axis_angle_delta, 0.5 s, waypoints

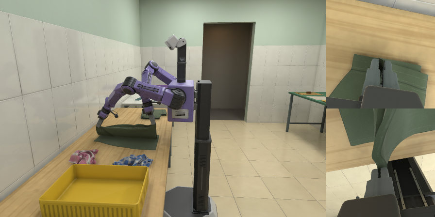R 234 114 172, -27 -2 -96, 6 -100 0, 3. L 673 44 111, 50 4 -87, 7 -100 0, 8. Base. Camera -32 1480 616, 14 -96 -24, -99 -14 -1

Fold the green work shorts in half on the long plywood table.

right position: -0.3 3.8 -7.6; rotation: 0.72 -0.16 0.67 0.6; gripper: 0.4
left position: -0.1 2.2 -4.2; rotation: 0.27 -0.96 0.05 0.6; gripper: 0.6
base: 0.0 0.0 0.1
